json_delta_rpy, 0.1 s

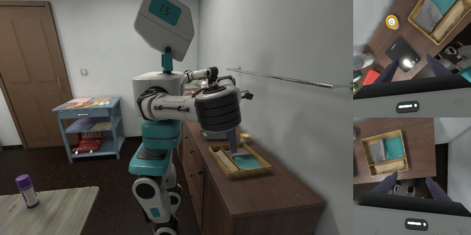R 367 -149 232, 19 8 -98, -2 -100 -9, 100. L 346 294 233, 14 -2 -99, -44 -90 -5, 98. Base. Camera 209 -813 588, -11 93 -35, 99 11 -2

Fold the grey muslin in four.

{"right": {"position": {"x": -0.1, "y": -0.3, "z": 0.2}}, "left": {"grip": 0.79}}
